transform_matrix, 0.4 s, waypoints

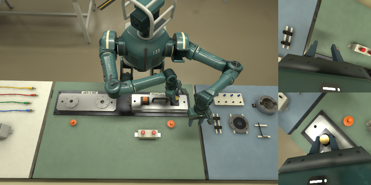R 330 198 123, 23 35 -91, 84 -54 0, 29. L 498 281 159, 33 4 -94, 12 -99 0, 46. Base. Camera 756 -56 1099, -43 2 -90, -1 100 3
right matrix: 0.494 0.839 0.228 0.330 0.762 -0.544 0.352 0.198 0.419 0.000 -0.908 0.123; gripper: 0.029
left matrix: 0.936 0.117 0.331 0.498 0.111 -0.993 0.035 0.281 0.333 0.004 -0.943 0.159; gripper: 0.046
base: 0.000 0.000 0.000

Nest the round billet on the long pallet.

right matrix: 0.506 0.839 0.202 0.330 0.776 -0.545 0.319 0.198 0.377 -0.005 -0.926 0.122; gripper: 0.000
left matrix: 0.936 0.117 0.331 0.498 0.111 -0.993 0.036 0.281 0.333 0.004 -0.943 0.159
